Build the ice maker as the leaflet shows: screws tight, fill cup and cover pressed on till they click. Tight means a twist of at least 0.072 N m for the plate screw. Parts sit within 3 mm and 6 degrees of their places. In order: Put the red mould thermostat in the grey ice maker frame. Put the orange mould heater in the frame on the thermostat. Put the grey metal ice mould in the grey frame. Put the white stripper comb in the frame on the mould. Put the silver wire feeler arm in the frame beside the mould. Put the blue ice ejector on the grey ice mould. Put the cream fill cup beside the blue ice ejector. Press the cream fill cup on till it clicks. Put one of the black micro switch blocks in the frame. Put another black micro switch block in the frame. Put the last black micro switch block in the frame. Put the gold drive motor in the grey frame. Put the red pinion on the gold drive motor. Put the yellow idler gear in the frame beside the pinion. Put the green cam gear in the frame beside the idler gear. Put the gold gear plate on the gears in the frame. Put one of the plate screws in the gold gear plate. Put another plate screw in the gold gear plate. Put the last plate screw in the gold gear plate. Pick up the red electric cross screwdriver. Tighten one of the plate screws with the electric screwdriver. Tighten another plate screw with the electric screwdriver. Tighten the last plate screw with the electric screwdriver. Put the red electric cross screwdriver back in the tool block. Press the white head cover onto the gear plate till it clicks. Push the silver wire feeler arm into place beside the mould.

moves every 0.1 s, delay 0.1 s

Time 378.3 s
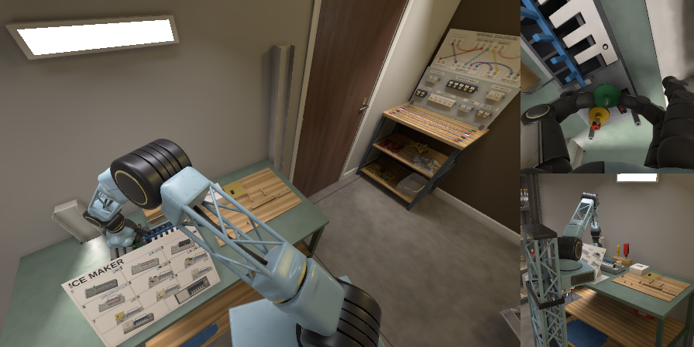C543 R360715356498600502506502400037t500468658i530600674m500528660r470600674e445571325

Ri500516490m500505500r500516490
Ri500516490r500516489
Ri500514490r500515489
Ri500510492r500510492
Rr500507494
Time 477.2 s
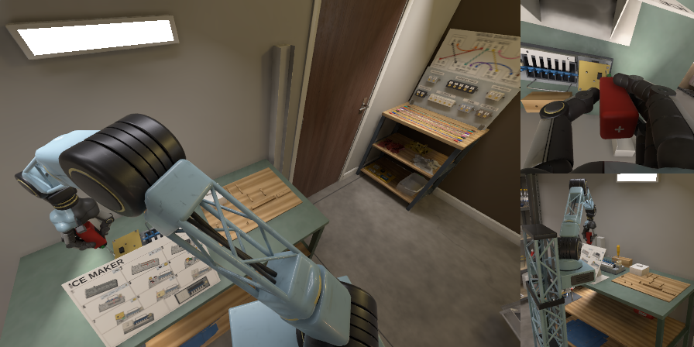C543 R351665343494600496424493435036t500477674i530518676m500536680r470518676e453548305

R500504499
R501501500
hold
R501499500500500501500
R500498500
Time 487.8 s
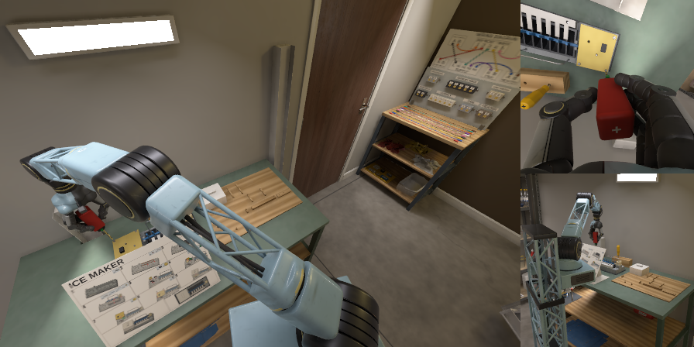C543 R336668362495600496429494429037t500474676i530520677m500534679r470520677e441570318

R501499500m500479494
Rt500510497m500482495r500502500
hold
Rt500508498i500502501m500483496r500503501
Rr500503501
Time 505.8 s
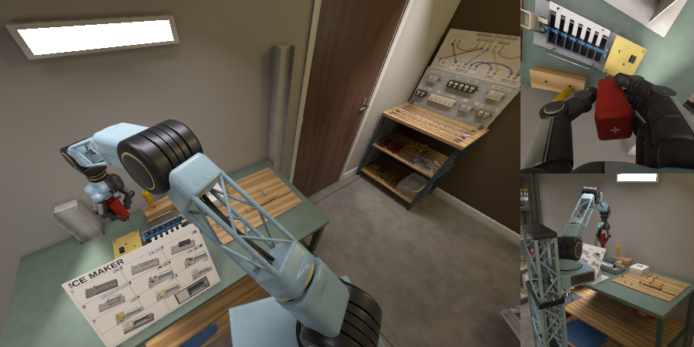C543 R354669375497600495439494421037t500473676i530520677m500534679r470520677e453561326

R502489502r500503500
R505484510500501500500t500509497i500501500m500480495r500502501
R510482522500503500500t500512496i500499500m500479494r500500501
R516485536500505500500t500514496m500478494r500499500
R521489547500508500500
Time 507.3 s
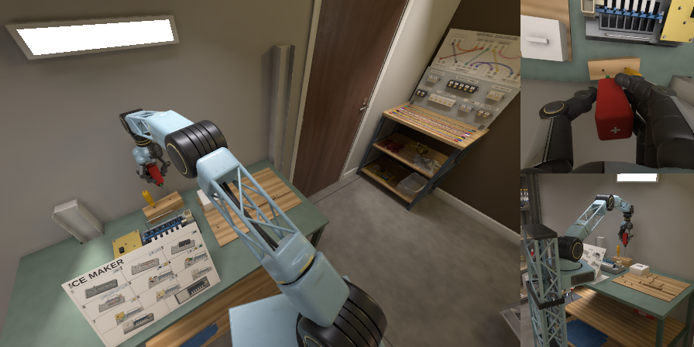C543 R376667425496600496418494444037t500474676i530520677m500534679r470521677e461573349

R501510502r500500501
R500505500t500512496i500499500
R500502499r500499500
hold
Rt500511496i500501500m500482495r500500499
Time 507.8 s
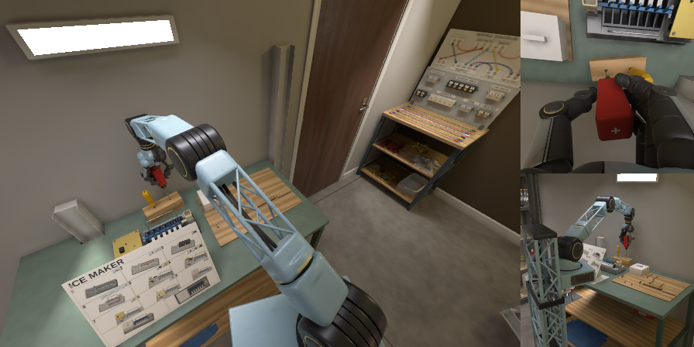C543 R377673426496600496417494444037t500474676i530520677m500534679r470520677e460576350

Rr500501500
R501499500t500510497m500481495
Rt500511496m500479494
Rt500512496i500499500
hold
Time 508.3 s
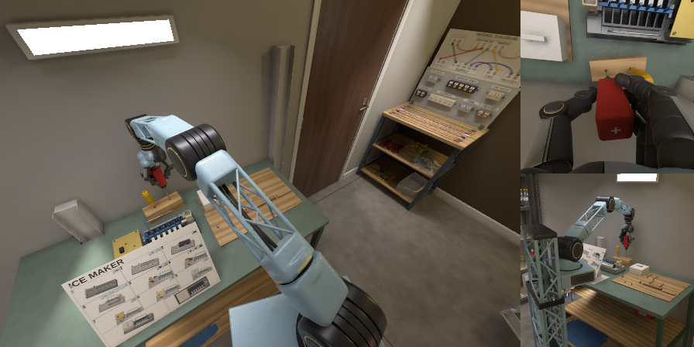C543 R377673426496600497417495444037t500474676i530520677m500534679r470520677e460576350

Rr500499500
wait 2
R500499499
R501501499500500501500t500511496i500501500m500480495r500501500
R503504499500501502500
R503505500
R501503500
R500502500t500512496m500479494
R500501500
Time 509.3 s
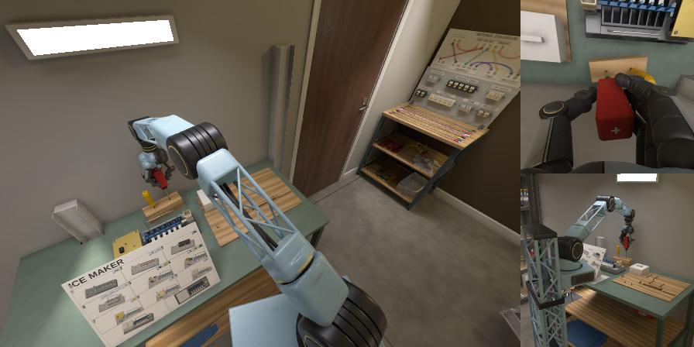C543 R377675426494600497417493445037t500474676i530520677m500534679r470520677e461575350

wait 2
Ri500499500r500499500
hold
R501499500
R500504499
R500510499
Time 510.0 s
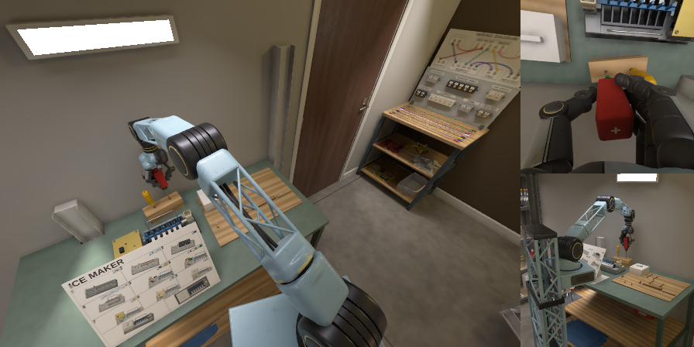C543 R377676426494600497417493445037t500474676i530520677m500534679r470520677e461575350

R500518500
R501523501t500511497i500501500m500481495r500501500
R501531500t500513496i500498499m500484497r500498499
R501537499t500514495i500496498m500482497r500496498
R499524500t500518493i500495498m500481496
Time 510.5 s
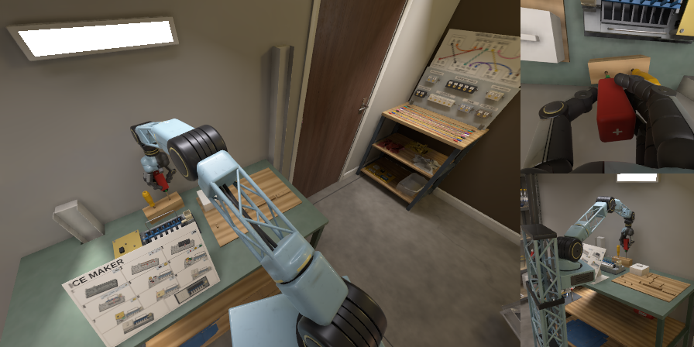C543 R377683426494600497417493444037t500474675i530520677m500534679r470520677e459579352

R502506499t500517494i500496499m500480496
R502503500t500516494i500499500r500497499
R500505501
Rt500515494i500501500
Rt500514495
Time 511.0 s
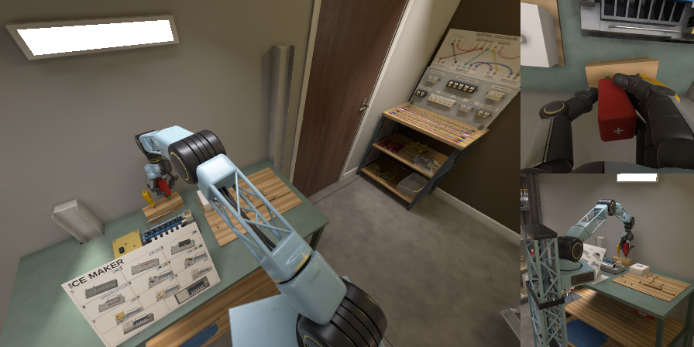C543 R377691426494600496417493445036t500475675i530517676m500535679r470520677e459582352

Rt500513495m500481495r500497499
hold
Ri500501501m500481496
R501499500t500507498m500490499r500499500
Rt500501500i500500499m500500501r500500501
Rt500499500i500500499m500501500r500501500
Ri500501500
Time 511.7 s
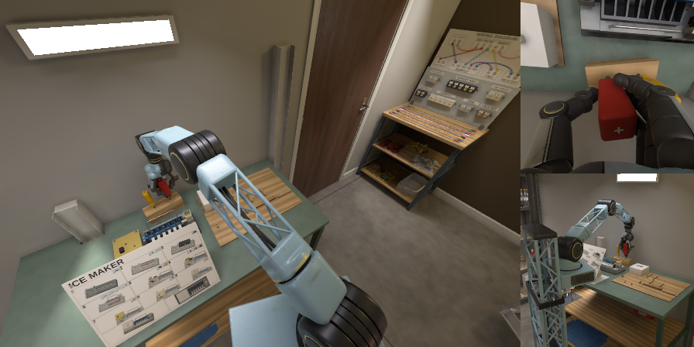C543 R377691426494600496417493445038t500475675i530518676m500536680r470521677e459582353

Rt500499499i500502500m500500499r500501499
Rt500499499m500500499r500502499
Rt500494500i500507501m500504500r500506500
Rt500490501i500516502m500506499r500514501
Rt500488501i500523502m500509499r500520501
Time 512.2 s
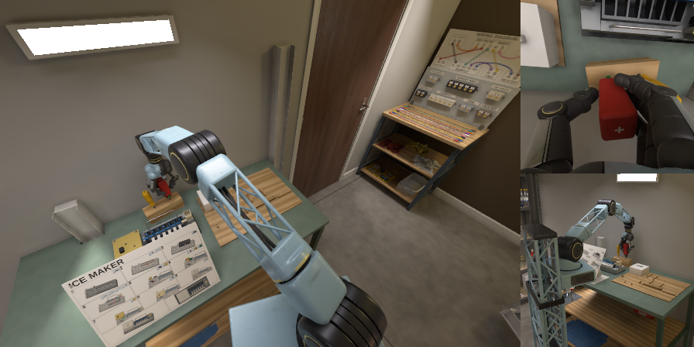C543 R377691426494600497417493445043t500472675i530520676m500539679r470523677e459582352

Rt500487500i500527501m500509498r500524500
Rm500505499r500519500
Rt500494500i500504500m500500499r500505500
Ri500496500m500497500r500496501
Rm500496500
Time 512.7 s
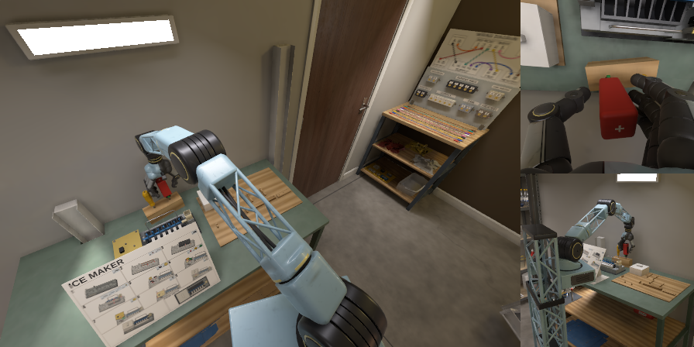C543 R377691426494600497417493445067t500458676i530548678m500548678r470548677e459582352

Rm500496500
Rm500497500
Rm500497500
hold
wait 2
R500495500
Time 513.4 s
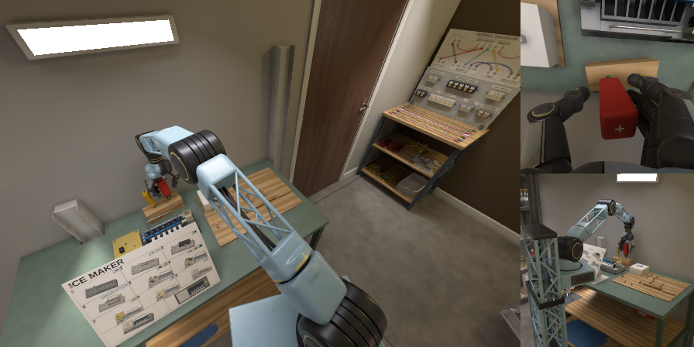C543 R377691426494600497417493445062t500457676i530542678m500542678r470542678e459582352

R500488500
R500477500
R501467500
R501462500
R501463500
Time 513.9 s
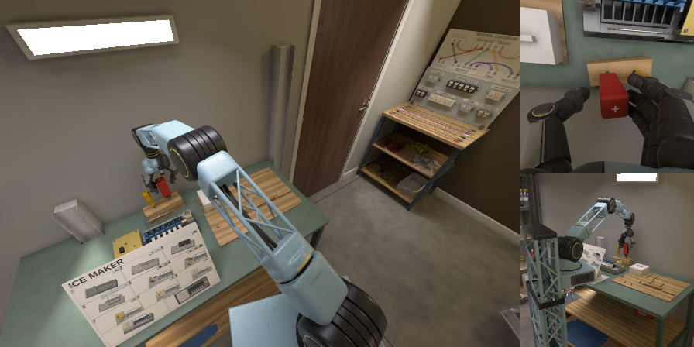C543 R377681426494600497417493445062t500457676i530542678m500542678r470542678e460578351

R500471500
R500478500
R500485500
R501491500
R501496500
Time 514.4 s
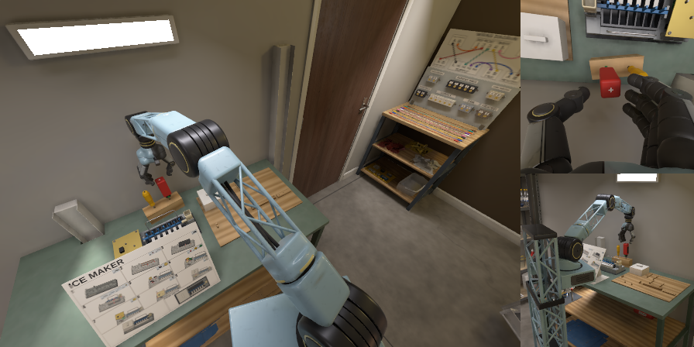C543 R377669426494600497417493445062t500457676i530542678m500542678r470542678e462573350

hold
R500499500
hold
hold
R502493500t500502500i500499500m500498500r500498500
R505486501500502500500t500505500i500495500m500495500r500495500
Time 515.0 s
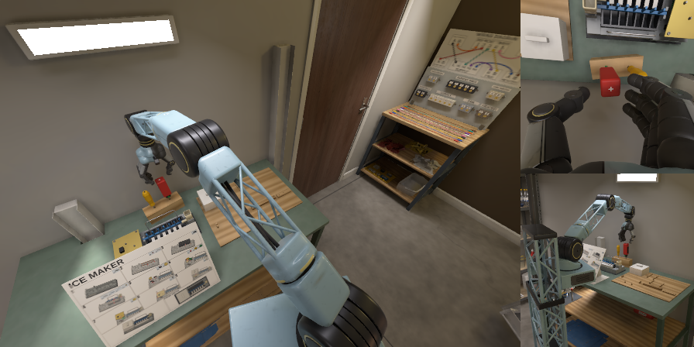C543 R377668426494600497417493445062t500457676i530542678m500542678r470542678e462573350

R516481503500509500500t500509500i500492500m500492500r500491500
R526483505500518500500t500511500i500489500m500489500r500489500
R535487507500525500500t500512500i500488500m500488500r500488500e514470490
R537491506499530500500t500511500i500488500m500488500r500489500
R536495506500532500500t500505500i500496500m500495500r500495500
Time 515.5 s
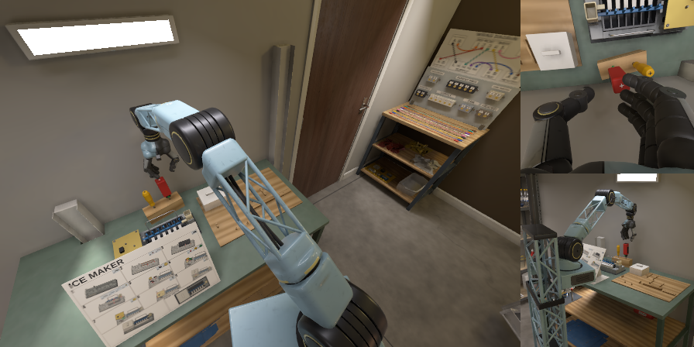C543 R386661428493600498407493464041t500467676i530532678m500531678r470531678e467563347

R535497507500533499500t500505500i500496500m500495500r500495500
R534498507500533499500t500503499i500499500m500499500r500498499
R533499506499534500500t500511496i500494498m500494498r500494498
R532501506499534500500t500501500i500498500m500499500r500499500
R534503506500533500500t500504500i500498500m500498500r500498500
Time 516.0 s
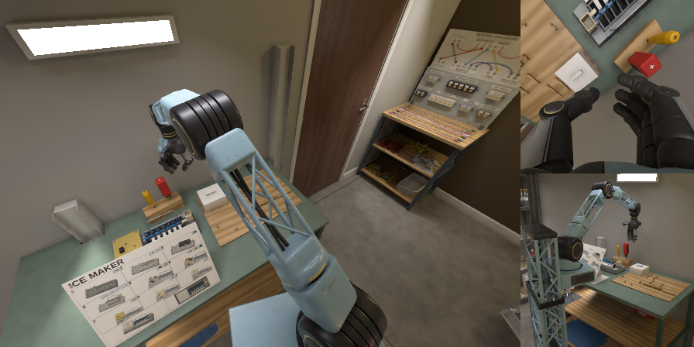C543 R404660431493600501402493521024t500476675i530525678m500524678r470523677e473552342

R534509507500533499500t500509497i500496499m500495499r500495499
R535516506500533499500t500497501i500500501m500501500r500501500e498496493
R534529507500530500500e495502498
R532541506500526500500m500503501
R527552505500520500500r500502501
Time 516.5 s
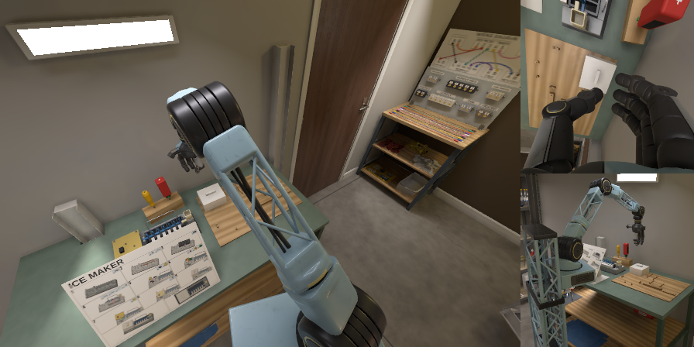C543 R421666435495600504430494571019t500479674i530522678m500521677r470521677e474548339

R520557505500514500500
R512554502500507500500
R507547501500503499500
R503537500
R501530500501501500500
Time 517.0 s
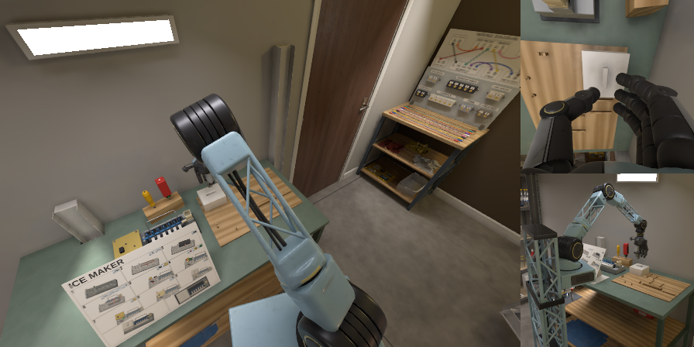C543 R430695436497600504448495585024t500475676i530523678m500523678r470523678e469560346

R501522500
R501516500
R500509500
R500506500
hold
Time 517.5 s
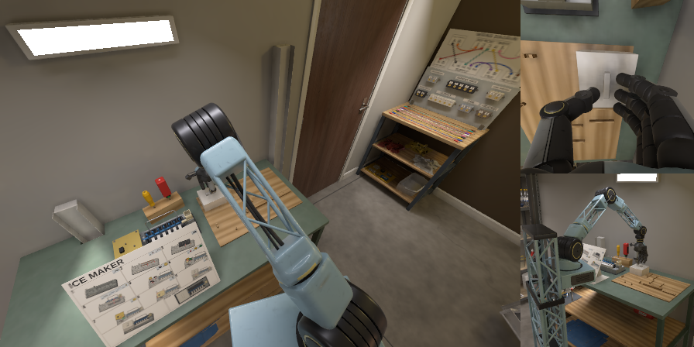C543 R431704436497600505448494585024t500475676i530523678m500523678r470523678e468563348

hold
hold
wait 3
R500506499
R500511499e496507502
R500514499499500500500e496509503
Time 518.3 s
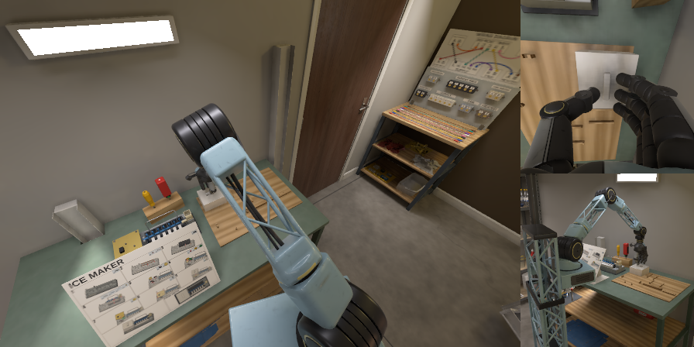C543 R430706436497600505448494585024t500475676i530523678m500523678r470523678e468565349

R499511500e497507503
R500508500e498505502
R500505500
hold
hold
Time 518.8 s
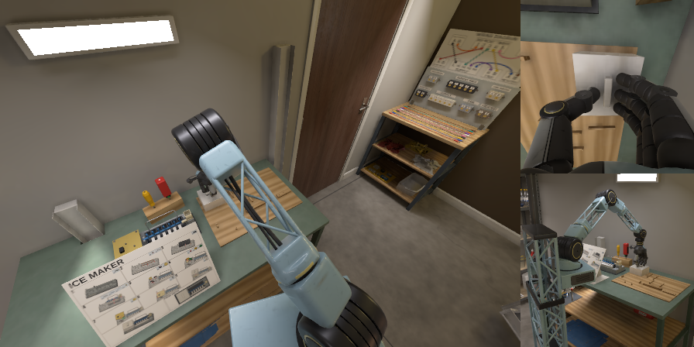C543 R430710436497600505448494585024t500476675i530523678m500523678r470523678e467567350

Rt500499501
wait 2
Rt500498501
hold
Rt500502501i500496500m500497500r500496500
Rt500504500i500494500m500495500r500495500
Rt500504500r500495500
Rt500505500i500494500m500495500r500495500
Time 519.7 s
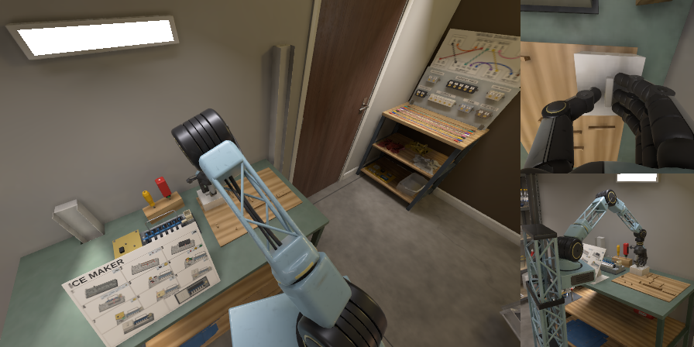C543 R430710436497600504448495585018t500478676i530519679m500520678r470520678e467567350

Ri500500499m500501500r500500499
Rt500504500
Rt500504500m500502500r500501500
Rt500510496i500492498m500493498r500492498
Rt500521490i500484496m500485496r500485496
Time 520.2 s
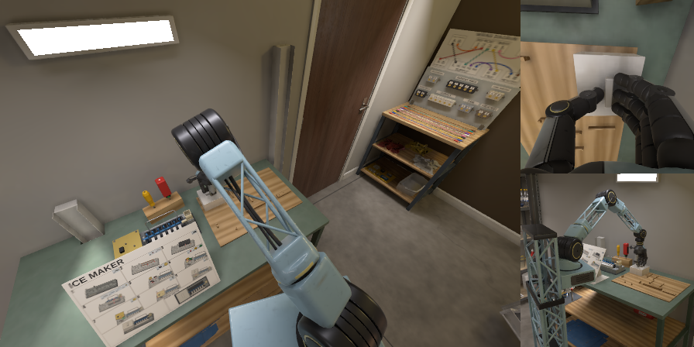C543 R430710436497600505448495585012t500484675i530519678m500520678r470519678e467567350

Rt500528484i500480493m500481493r500481493
hold
Rt500528484r500483493
hold
hold
R500493500
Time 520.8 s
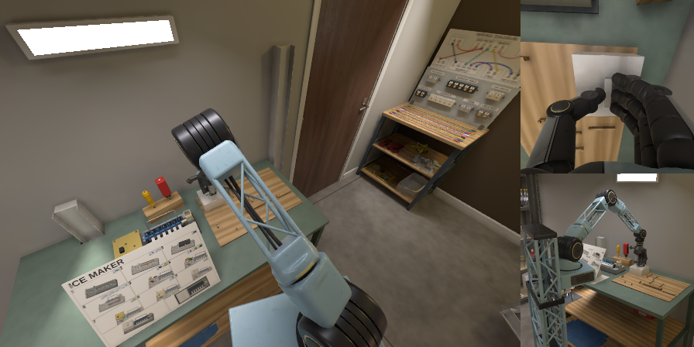C543 R430710436497600505448494585007t500485674i530516678m500516677r470516678e467567350

R500485499
R498471498
R495460494500498500500
R487450488500495500500
R480447479500492500500
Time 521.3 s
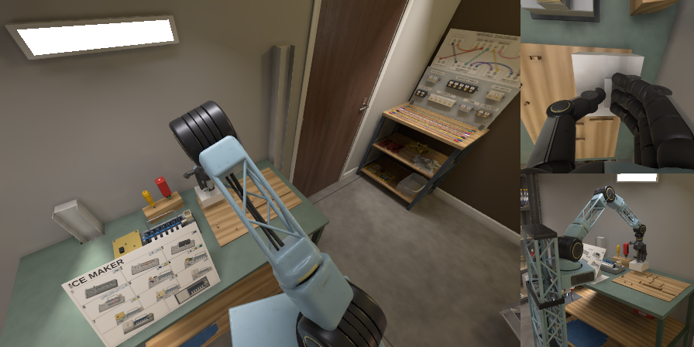C543 R429698435496600505447494584007t500485674i530516678m500516677r470517678e468561346

R471452470500487500500
R465460463500482500500
R458470458499477500500e496483474
R455478456499474499500
R453486454499471499500
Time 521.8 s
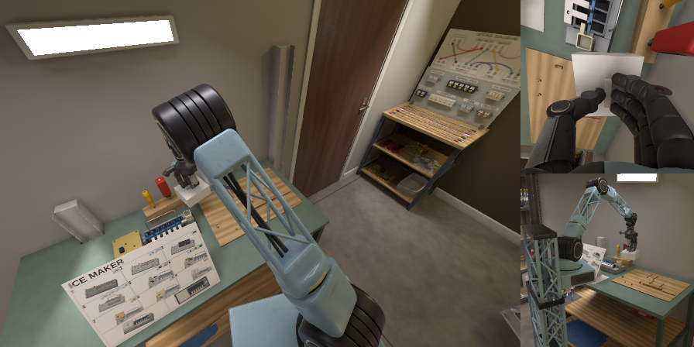C543 R410676415495600503421494561007t500485674i530516678m500516677r470517678e469547331

R453492453500469500500
R454495453500468500500
R453497452500467500500
R452499452499467500500
R453500452499468500500
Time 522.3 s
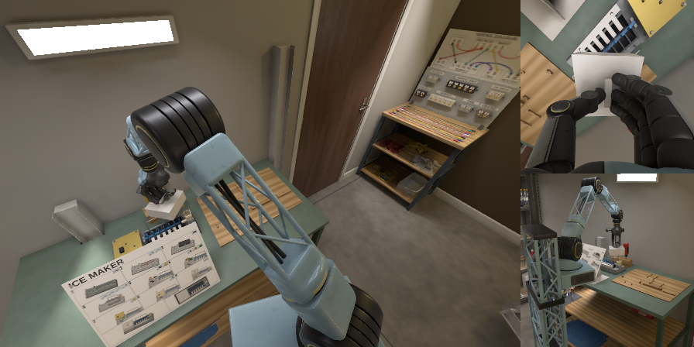C543 R388674394495600501401495515007t500485674i530516678m500516677r470517678e466546325

R454500453500469500500e484509489
R453502452500470501500e482511488
R454504453500473501500t500527485i500482493
R457507456499476501500
R464512463500481500500
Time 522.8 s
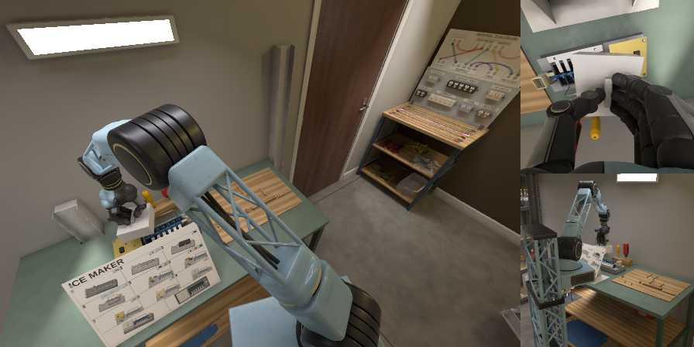C543 R364675370495600498407495464007t500485674i530516678m500516677r470517678e458550320

R470515469500486500500
R478519478500491500500
R486519486500494501500
R494518494
R498514498
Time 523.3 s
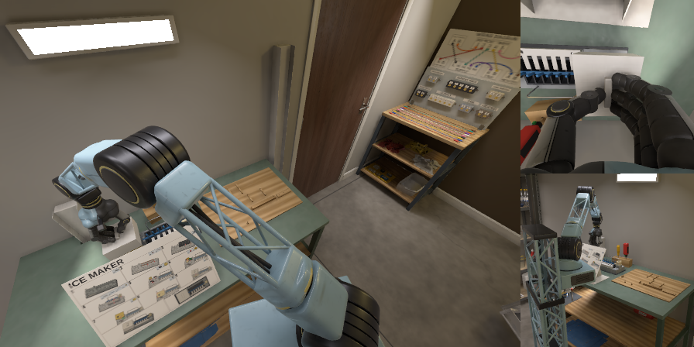C543 R352684357496600497416495446007t500485674i530516678m500516677r470517678e449559318

R500509500
R500505500
hold
R501500500
hold
hold
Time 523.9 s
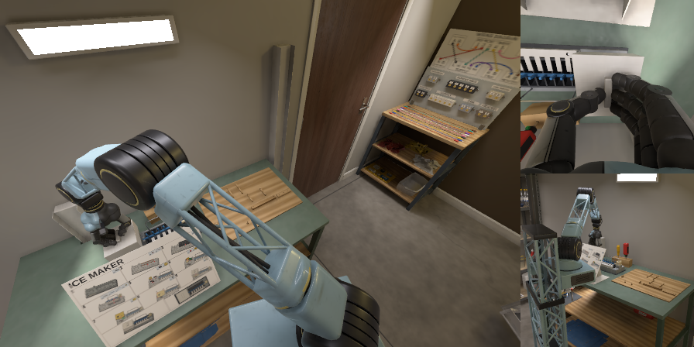C543 R352687357495600497416494446007t500485674i530516678m500516677r470517678e447562318

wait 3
R501501500499500501500
R502503501498499503500
R502504502497499503500
R502502502497500503500
R500502500498500502500
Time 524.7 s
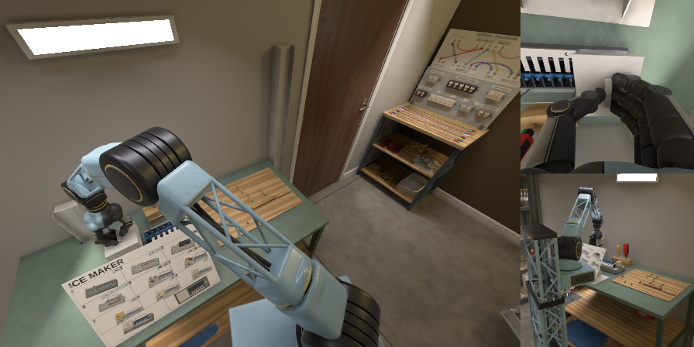C543 R352689358493600494417491446007t500485674i530516678m500516677r470517678e449561320

R500503500
R501504500
R500504500
R501504500
R500504500
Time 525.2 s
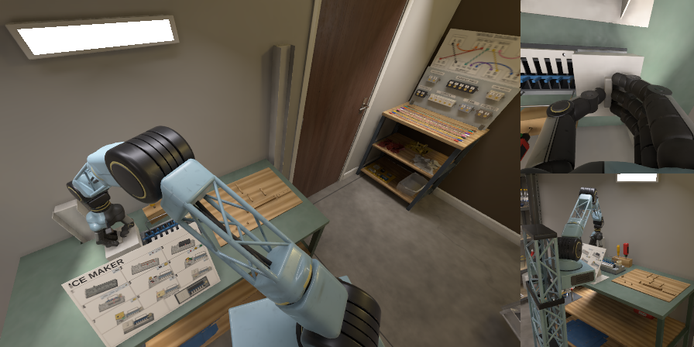C543 R352691358491599493417488446007t500485674i530516678m500516677r470517678e449562322

R501506500t500526486i500481492
R500499500
hold
R501499501
hold
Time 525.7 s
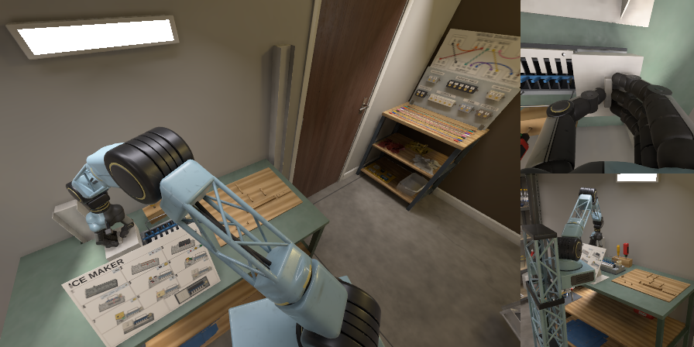C543 R352691358491599493417489446007t500486674i530516678m500516678r470517678e449562322

hold
hold
R501498499
R501497499
R500496500
R500497500
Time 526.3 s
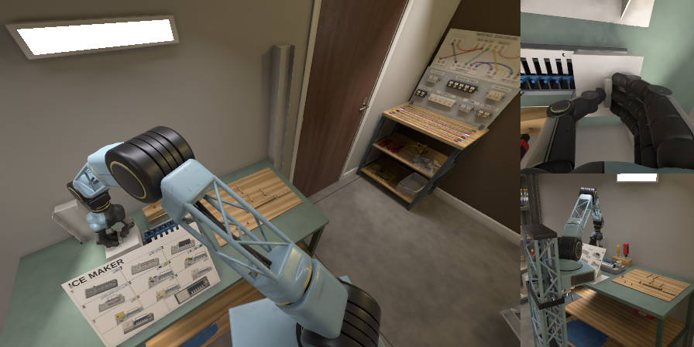C543 R352690357491599493417488446007t500486674i530516678m500516678r470517678e449562322

hold
hold
hold
R500500500
R500502500501501499500
R500504500502501498500
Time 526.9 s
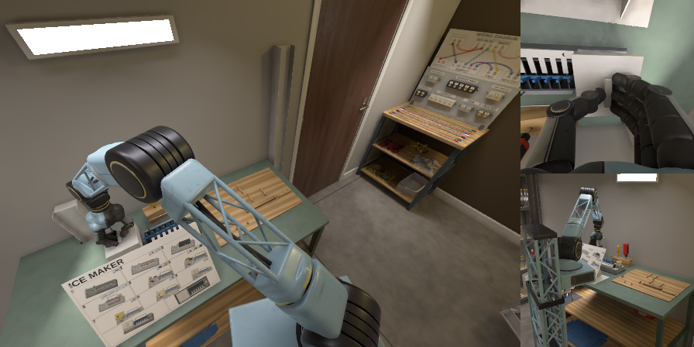C543 R352690358491599493417489446007t500486674i530516678m500516678r470517678e449562322

R500504500
R500504500
R501504500
R501505500
R500506500
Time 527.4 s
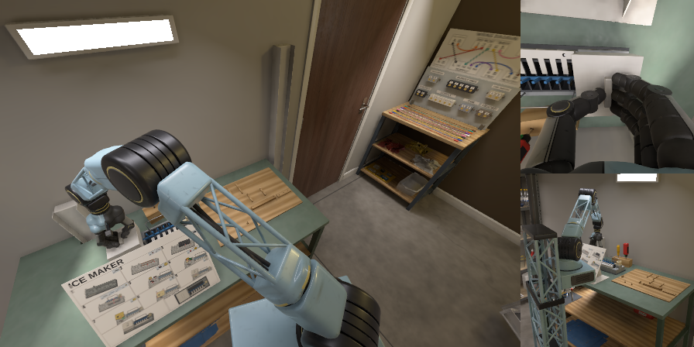C543 R352693357493600494416491446007t500486674i530516678m500516678r470517678e448563321

R500506500
R500505500
R501505500
R501505500
R501505500t500525487i500480491r500482493
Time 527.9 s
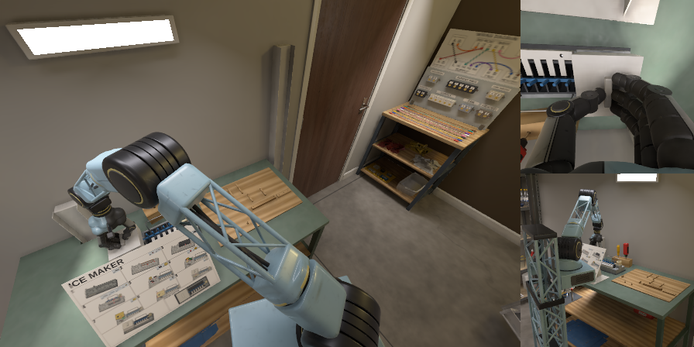C543 R352696358493600495416491446007t500486674i530516678m500516678r470517678e447565322

R500505500
R500506500
R501506500
R501505500
R501504500
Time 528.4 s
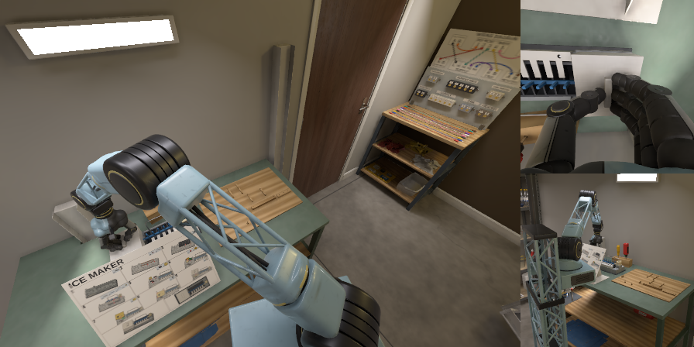C543 R352699357493600494416491446007t500486674i530516678m500516678r470517678e446566322

R500503500
hold
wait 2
R500500500
R500503500
R500505500
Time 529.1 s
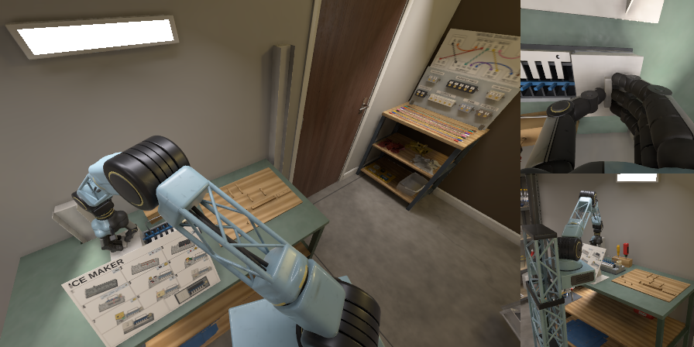C543 R352700357493600495416491446007t500485674i530516678m500516678r470517678e446567322

R500508500
R500509500
R500509499
hold
Rt500527485i500482493m500483493
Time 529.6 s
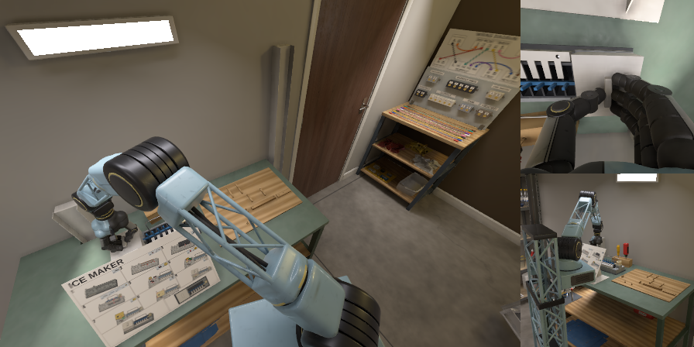C543 R351701358493600495416491446007t500486674i530516678m500516678r470517678e445568322

hold
hold
R500499500
R501499499499500501500
hold
hold
